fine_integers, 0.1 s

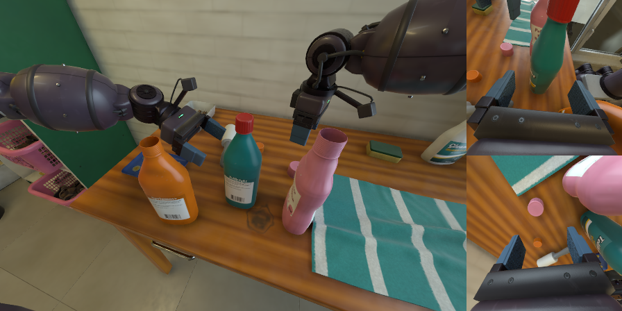R 721 -33 181, 0 -1 -100, -95 31 0, 74. L 602 177 174, -7 -91 -42, -100 7 1, 94. Camera 319 26 428, 70 23 -68, 31 -95 0
72113,-3347,18072,18407,-25392,64,7436,60245,17713,17402,14602,-15541,9257,9400

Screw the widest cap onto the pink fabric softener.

73558,-4877,13572,23013,-21320,79,7436,60244,17723,17329,14598,-15534,9253,9400
